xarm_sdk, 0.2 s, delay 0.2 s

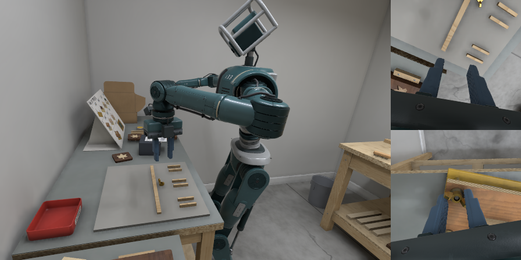R 426 -530 104, -1 -1 -100, -46 89 -1, 26. L 355 384 196, -3 1 -100, -87 -50 2, 36. Base. Camera 274 998 498, -3 -95 -32, -100 0 7
right.set_servo_cartesian([426.3, -530.0, 103.8, -179.6, -0.7, -152.5])
right.set_gripper_position(199)
left.set_servo_cartesian([354.9, 384.2, 196.1, 178.9, 1.0, -60.3])
left.set_gripper_position(276)
base.move(0.0, 0.0, 0.0)

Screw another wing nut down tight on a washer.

right.set_servo_cartesian([427.3, -530.1, 104.8, -179.8, -0.9, -151.2])
right.set_gripper_position(276)
left.set_servo_cartesian([355.1, 384.5, 195.9, 178.8, 1.0, -60.3])
base.move(0.0, 0.1, 0.0)
